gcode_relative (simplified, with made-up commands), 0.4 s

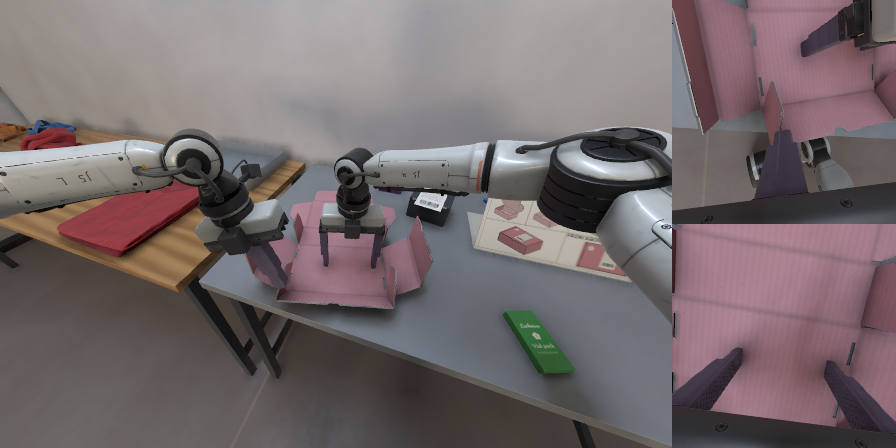R 533 -35 795, 1 0 -100, -5 -100 0, 110. L 419 110 871, -2 -27 -96, -4 -96 27, 0. Base. Head 0 40. Camera 151 0 1237, 77 0 -64, 0 -100 0

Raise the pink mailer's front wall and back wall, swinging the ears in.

T1 G91 G1 X0.0 Y0.0 Z0.0 A0.0 B0.0 C0.0 S110.0
T2 G91 G1 X38.5 Y-0.9 Z-2.3 A-0.1 B-0.6 C-0.1 S0.0
